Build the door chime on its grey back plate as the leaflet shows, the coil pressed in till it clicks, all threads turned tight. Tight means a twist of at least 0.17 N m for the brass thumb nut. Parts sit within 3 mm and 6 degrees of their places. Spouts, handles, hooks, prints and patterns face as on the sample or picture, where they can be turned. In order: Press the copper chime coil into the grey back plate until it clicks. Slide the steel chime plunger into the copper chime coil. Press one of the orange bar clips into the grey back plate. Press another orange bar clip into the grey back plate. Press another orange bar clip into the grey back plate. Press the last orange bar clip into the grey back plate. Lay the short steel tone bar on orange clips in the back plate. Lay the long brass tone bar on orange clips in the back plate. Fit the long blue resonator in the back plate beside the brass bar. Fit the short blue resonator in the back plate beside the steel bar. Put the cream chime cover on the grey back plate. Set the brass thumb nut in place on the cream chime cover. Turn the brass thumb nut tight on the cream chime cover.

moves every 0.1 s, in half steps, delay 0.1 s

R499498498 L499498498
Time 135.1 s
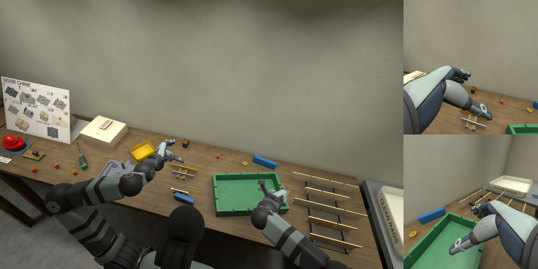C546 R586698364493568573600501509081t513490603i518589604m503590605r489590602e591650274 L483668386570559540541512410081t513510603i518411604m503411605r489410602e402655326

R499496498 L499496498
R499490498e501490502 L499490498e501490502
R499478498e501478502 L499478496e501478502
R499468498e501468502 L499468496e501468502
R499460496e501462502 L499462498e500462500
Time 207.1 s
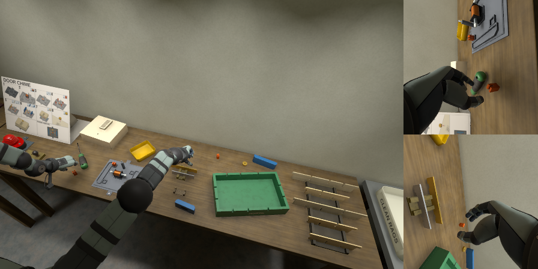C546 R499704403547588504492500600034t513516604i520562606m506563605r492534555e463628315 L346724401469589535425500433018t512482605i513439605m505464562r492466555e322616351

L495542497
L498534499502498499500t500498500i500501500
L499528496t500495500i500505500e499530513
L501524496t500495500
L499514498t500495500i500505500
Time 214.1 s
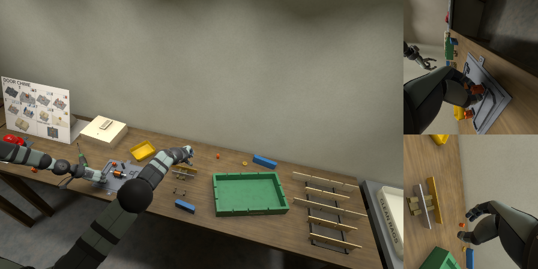C546 R499704403547588504492500600034t513516604i520562606m506563605r492534555e463628315 L387733391515589543404504526012t513478605i513443606m506463554r492465547e328632357

Li500501500m500501506r500501505
Lm500500505r500501505
Li499501500m500499503
L499492498m500500502r500500503
L499478498
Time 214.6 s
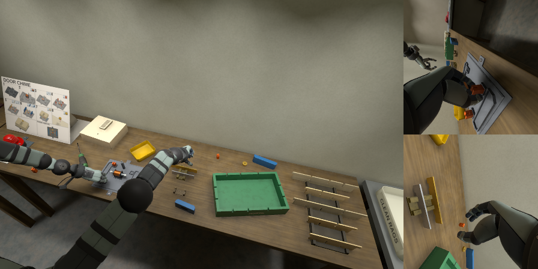C546 R499704403547588504492500600034t513516604i520562606m506563605r492534555e463628315 L387733391515589543404504526012t513478605i513444606m506464561r492466554e328632357

L492474500r500500501
L476478502
L472492503
L480506503
L489516499
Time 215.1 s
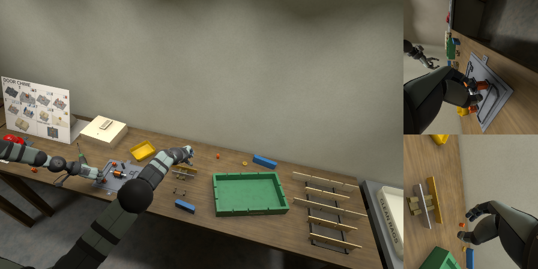C546 R499704403547588504492500600034t513516604i520562606m506563605r492534555e463628315 L384729391515589544404504526011t513478605i512444606m506464562r492466555e326628356

L495516497
L497516497
L495516497501500502500
L493518498
hold
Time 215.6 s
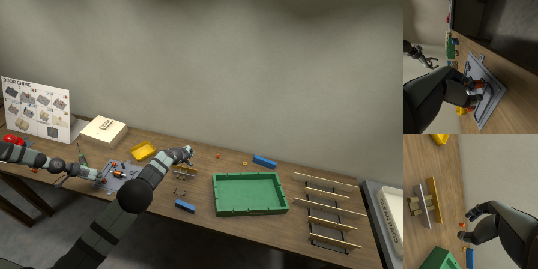C546 R499704403547588504492500600034t513516604i520562606m506563605r492534555e463628315 L383731392516588544404505526011t513478605i512445605m506464562r492466555e325631357

L495518497i501498500
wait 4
Li501497501
hold
hold
L495512497
L495506497i501496502
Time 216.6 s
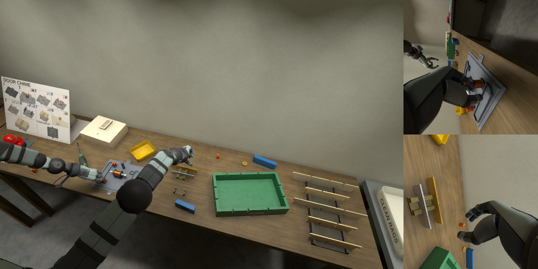C546 R498704403547588504492500600034t513516604i520562606m506563605r492534555e463629315 L383731392517588544404505526011t513478605i513444605m506464562r492466555e325631357

L498500499e496502501
L498496499e496496499
L498488499i500497501
L499484498
L501486498i500501499
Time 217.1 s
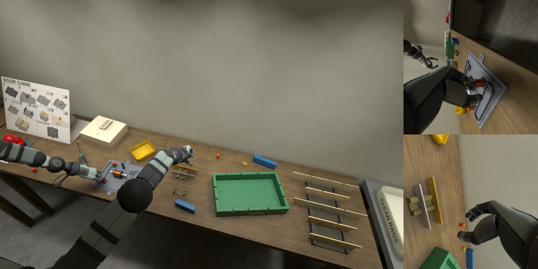C546 R499704403547588504492500600034t513516604i520562606m506563605r492534555e463628315 L382730392515589544404504526013t513478605i513441607m506464562r492466555e324629357

L499494496i500502499
Li500503499
hold
Li499501500
hold
L499498498
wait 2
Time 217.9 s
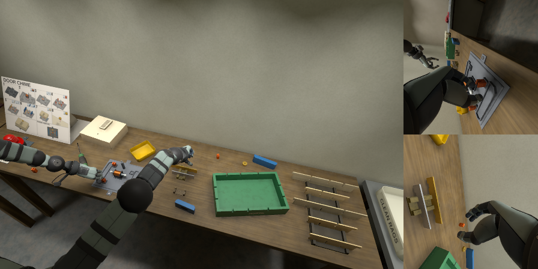C546 R499704403547588504492500600034t513516604i520562606m506563605r492534555e463628315 L383729392515589544404503526012t513478605i512443606m506464562r492466555e324628357

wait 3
L498470499t500503500i500497500
L496440499t500504500i500496500
L482418501
L461414502498498501500
L428440509494496502500t500501500
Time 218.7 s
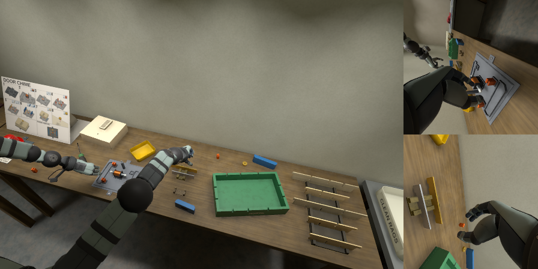C546 R499704403547588504492500600034t513516604i520562606m506563605r492534555e463628315 L380716392515589544404503526017t513481605i512440606m506464562r492466555e320616351

L398474515493494504500
L384496516493492504500
L384500516493492504500
L384500516493494504500
L386500514493494504500
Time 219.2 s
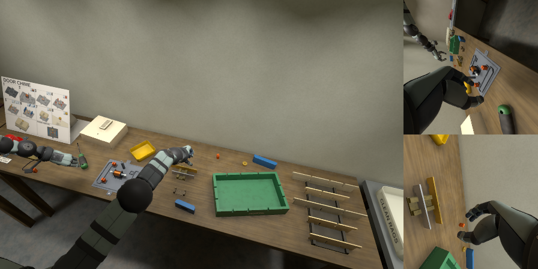C546 R498704403547588504492500600034t513516604i520562606m506563605r492534555e463628315 L354710396510592538402503520018t513482605i512439606m506464562r492466555e303612348

L386498514492492502500
L388498513492492502500
L386498514493494504500e443518488
L386498516493494504500
L386500514493492504500
